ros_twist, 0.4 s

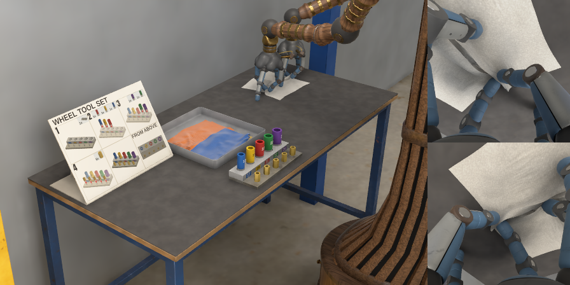R 706 -234 17, -1 0 -100, 98 21 -1, 0, tips 0 -11 175, 116 0 177, 0 8 174, -116 0 177. L 698 -39 17, 1 0 -100, -98 -21 -1, 0, tips 0 10 176, 117 0 176, 0 -10 174, -116 0 177. Base. Camera -799 2178 1166, 56 -68 -47, -77 -63 0

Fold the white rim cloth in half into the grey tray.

right_twist: {linear: {x: -0.002, y: 0.000, z: 0.012}, angular: {x: 0.00, y: 0.00, z: 0.00}}
right_gripper: {position: 0.000}
right_thumb: {thumb_x: 0.000, thumb_y: 0.033, thumb_z: -0.022}
right_index: {index_x: 0.003, index_y: 0.000, index_z: 0.001}
right_middle: {middle_x: 0.000, middle_y: -0.043, middle_z: -0.034}
right_ring: {ring_x: -0.002, ring_y: 0.000, ring_z: -0.003}
left_twist: {linear: {x: 0.000, y: -0.002, z: 0.013}, angular: {x: 0.00, y: 0.00, z: 0.00}}
left_gripper: {position: 0.000}
left_thumb: {thumb_x: 0.000, thumb_y: -0.034, thumb_z: -0.024}
left_index: {index_x: 0.001, index_y: 0.000, index_z: 0.000}
left_middle: {middle_x: 0.000, middle_y: 0.045, middle_z: -0.034}
left_ring: {ring_x: -0.005, ring_y: 0.000, ring_z: 0.000}
cmd_vel: {linear: {x: 0.000, y: 0.000}, angular: {z: 0.000}}
